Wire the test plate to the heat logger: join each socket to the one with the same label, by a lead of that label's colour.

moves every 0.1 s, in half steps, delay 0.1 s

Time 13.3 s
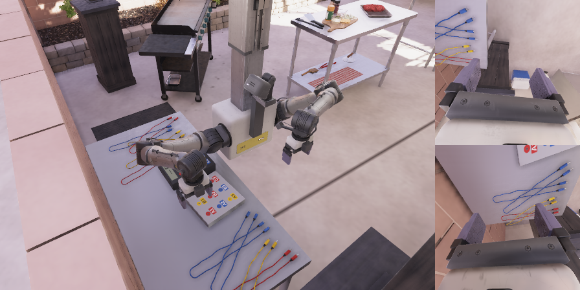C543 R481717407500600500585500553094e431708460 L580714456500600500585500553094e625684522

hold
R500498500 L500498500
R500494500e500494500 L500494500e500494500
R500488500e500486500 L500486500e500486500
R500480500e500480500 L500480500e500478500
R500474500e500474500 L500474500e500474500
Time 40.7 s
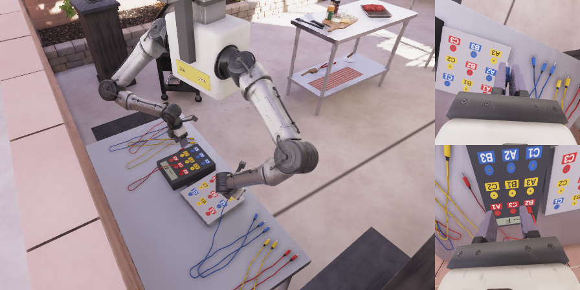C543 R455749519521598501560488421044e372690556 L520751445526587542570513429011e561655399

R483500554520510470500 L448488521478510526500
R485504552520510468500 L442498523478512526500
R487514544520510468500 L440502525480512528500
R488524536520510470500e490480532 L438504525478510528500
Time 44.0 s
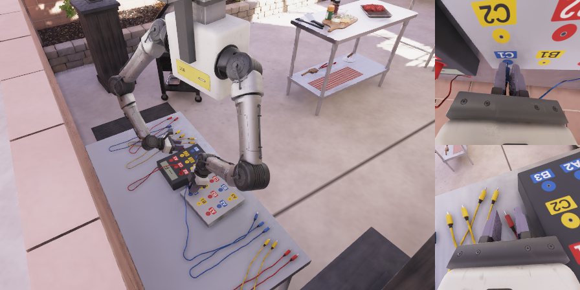C543 R450782546582545535539500408028e380699572 L470777463459590484536500407011e531694414

R502518502
R498516500
R500512500
R500506500
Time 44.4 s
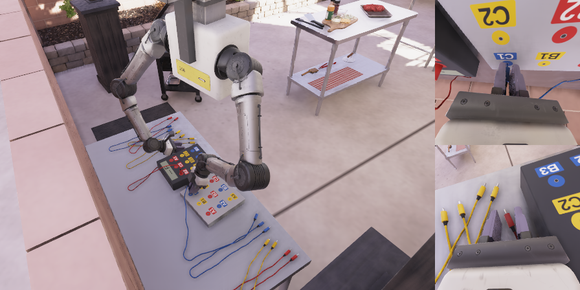C543 R450786547581545537542500409028e382701570 L470777463458589484536500407011e531694414

hold
hold
R500504500498500500472 L500508500
L502514500
L504516500
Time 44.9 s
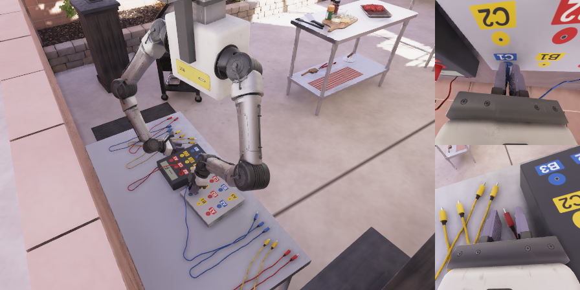C543 R450786547581545537542500409028e382701570 L470778463458589484536500407011e531695415

L504516502
L506520502
L506524502
L506522502
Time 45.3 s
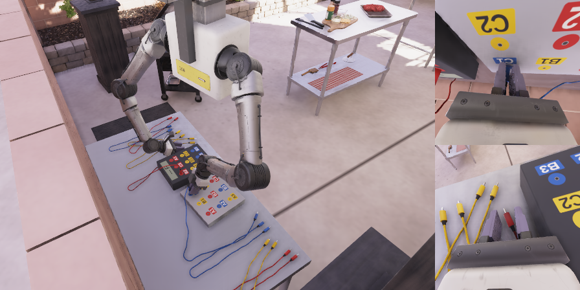C543 R450786547581544538542500409027e382701570 L470780463457589483536500407011e531696416

R500504500498500502500
L502508500
L500500500e488494492
L498498500
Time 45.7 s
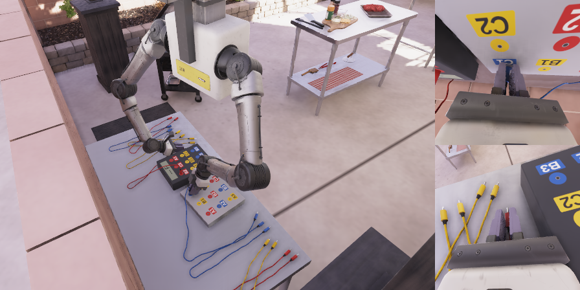C543 R450786547581545538542500409011e382701570 L470780463458589483536500407011e531696415

hold
hold
R504484498e488488496 L498498500502502500515
R504462496498498502500
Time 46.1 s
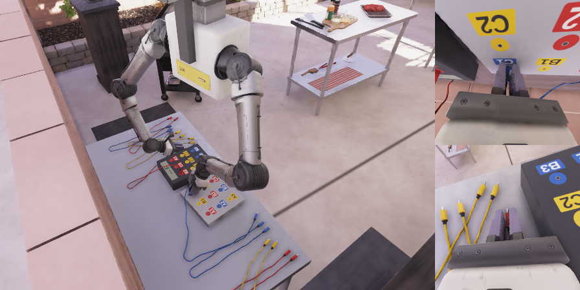C543 R450786547581545537542500409011e382701570 L470780463459590484536500407011e530695415

R502444494494496504500
R504434492490494506500
R508428484484490508500
R510426478480486510500 L502500498
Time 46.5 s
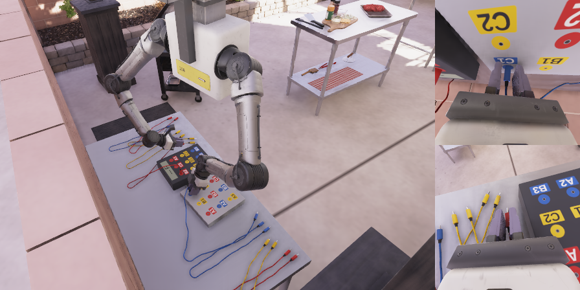C543 R452771544577552538547495412011e374693571 L469779464458590485535500406026e530695414

R514428474476482512500
R516432472474480514500 L502498500
R518438468474482514500e480474462 L510482502500498500500
R518442464472482516500 L520464502502498498518
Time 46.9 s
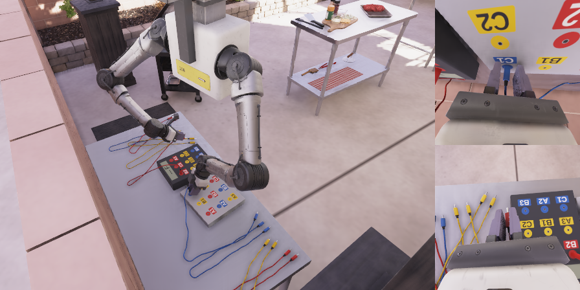C543 R454757539567565536558485420011e369687568 L470779463459590484536500407026e530695414

R520456458472480516500 L530448500506496492500
R525470450472480514500 L538440496510494488500
R529484440472482514500 L542438492516492482500e526452466
R533494436472482516500 L544440487520490478500e522444462
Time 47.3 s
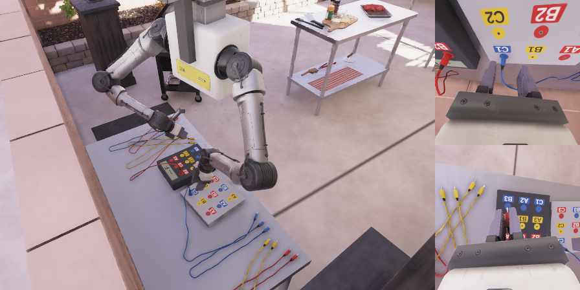C543 R460748527552581528573476436011e369685553 L479765463467594490540504409044e537686408

R533502432472480516500 L544442483522488476500e526440464
R533504430472480516500 L546446483522488474500e530440468
R533504428472482516500 L548452481522488474500e534440472
R533504428472482516500 L550462477522488474500e538442478
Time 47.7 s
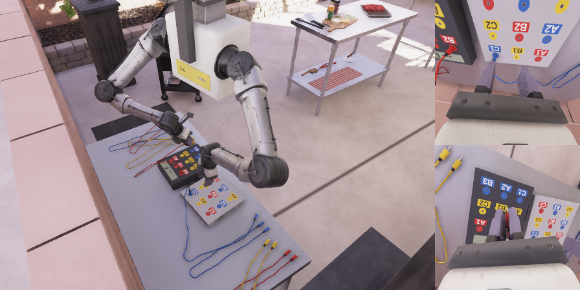C543 R467749512538591516584473453011e377689536 L489753459486599504550511414044e544673401

R533504430472482516500 L556476473522488474500e542442482
R533504430472482516500 L560488469522488474500
R533504430472480514500 L562494467522488474500
R533502428472480516500e547496437 L564496467524488474500
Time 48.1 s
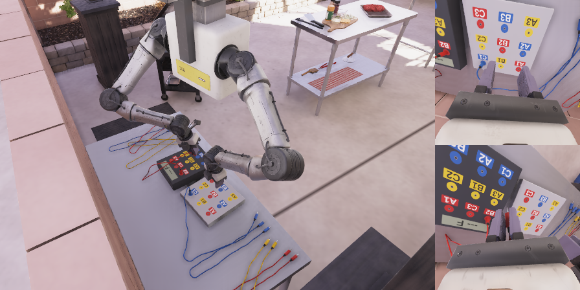C543 R475750496526597501593475472011e387690522 L502749453504598521560514421044e554661399

R533502428472482516500e549494437 L564496467524486474500
R533502428472482516500e549494443 L564496467522486474500
R533508432472480514500e549496451 L564496469522488474500
R533514434472480514500e551496457 L562498469522488474500
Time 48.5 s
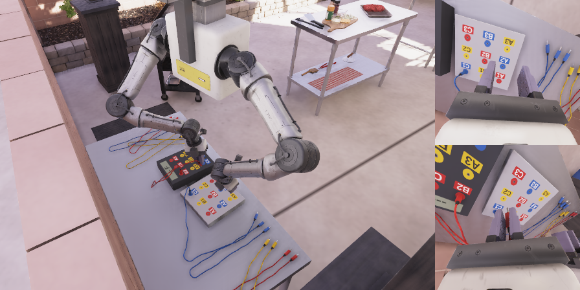C543 R481750482517597485598481488011e395689511 L514748446517591537569515430044e561655399

R531524436472482516500e550500465 L558504469522488474500
R527534440472482516500e552506473 L554514471524488474500
R523542446474484514500e546518489 L550528477524488474500
R519548454476484512500e542538512 L544540481522488474500
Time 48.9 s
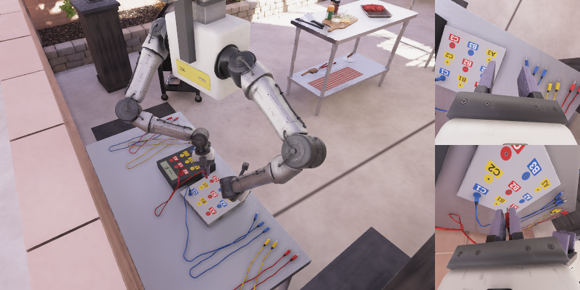C543 R488757468509594466600492505011e406689503 L527750439530579554578513439044e565652400

R514552466482488510500e536554534 L538550482522488474500
R510552478488492506500e532548534 L536556484522488474500
R504550488494496504500e524528520 L534558484522488476500
R500544496496498502500 L532558482520490476500
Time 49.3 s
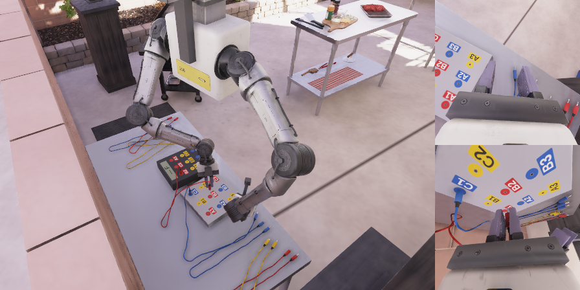C543 R491768461507589456599500514011e415698508 L536761435537561570586507449044e559660400

R500534500 L528558484516492480500
R500526502e510518518 L520556490512492486500
R500514502 L514548494506496490500
L508540496502500494500
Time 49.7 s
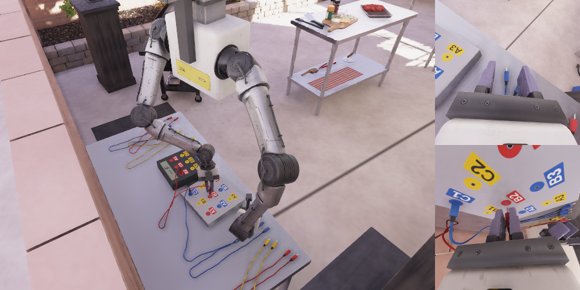C543 R491775461506589455599500514011e418703511 L541775433540546579589500455044e548676404

L502522498
hold
hold
hold
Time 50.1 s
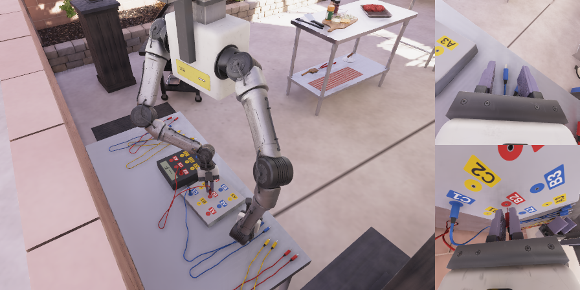C543 R491775461506589455599500514011e418702512 L542778432540545579589500455044e546679405

hold
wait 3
R498506500 L502506502500496500476
R496510500502500498500 L504510504
R498512500 L506514508500494500500
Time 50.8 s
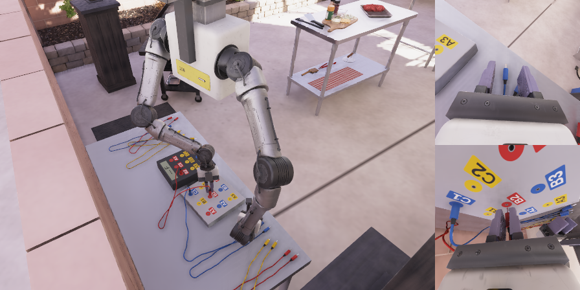C543 R491776461507589455599500514011e418703512 L542779432539545580590499456043e547679405

R498510500 L504516508500494502500
R500508500 L506516508500494500500
R500508500 L506518506500494500500
L502518504
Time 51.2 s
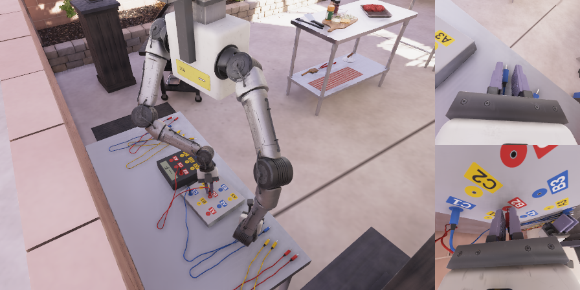C543 R490778461507589456599499514011e419703512 L543783434535545582592500461020e547683408

L500518502
L498514500
L502512500
hold
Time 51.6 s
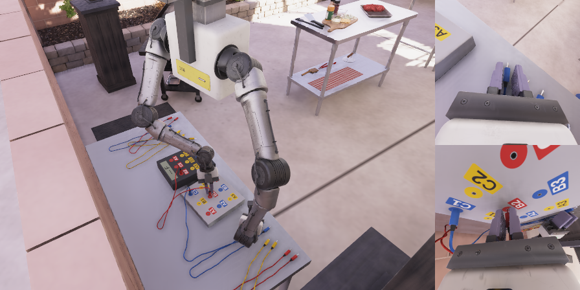C543 R490778461507589456599499514011e419703512 L543786435535545582592500461020e546686410

L500504500500500500500
hold
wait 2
R498508500 L500504500500500500480
R498514502
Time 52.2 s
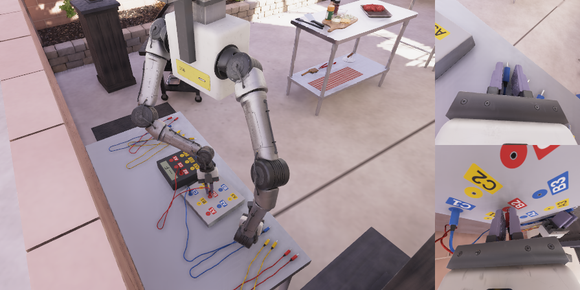C543 R490778461507589456599499514011e419703512 L543786435535545582592500461020e545687410

R498514504
R498516506
R498520506
R498520506
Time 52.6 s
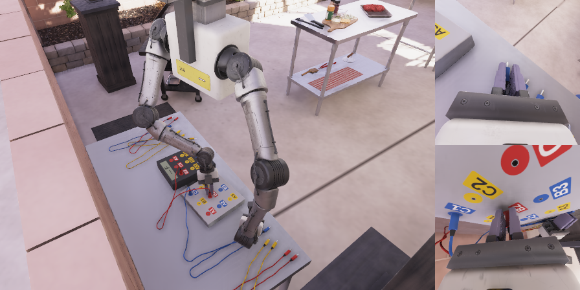C543 R490780461507589454599499514011e420705514 L544786434535544583592500461011e545687410

R498518506
hold
R498510502
R498500500
hold
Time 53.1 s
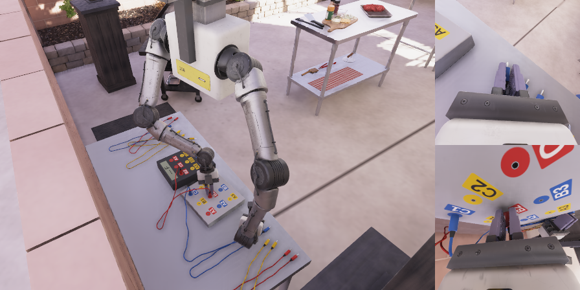C543 R490780461507589454599499514011e420705514 L543786434535544583592500461011e545687410

R500498500
hold
hold
R500500500500500500515
hold
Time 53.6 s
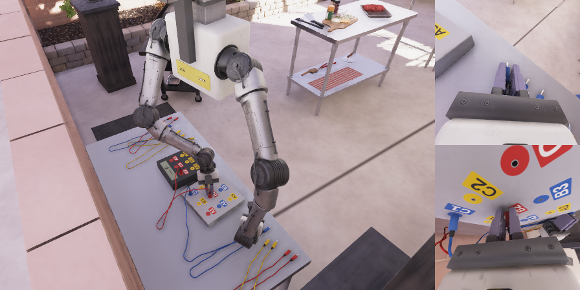C543 R490780461507589456599499514011e420705513 L543786434535544582592500461011e545687410

hold
hold
hold
R498500502
